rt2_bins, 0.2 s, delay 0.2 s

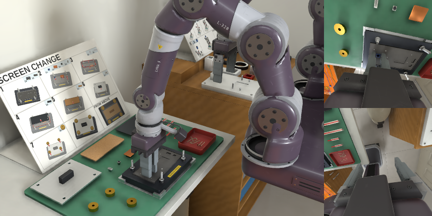R 345 -187 177, 0 0 -100, 0 -100 0, 94. L 355 252 46, 0 1 -100, 1 -100 -1, 16. Base. Camera -127 947 682, 47 -75 -47, -84 -54 1

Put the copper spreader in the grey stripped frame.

0 128 128 128 128 128 128 0 148 117 138 128 128 128 210 128 128 128
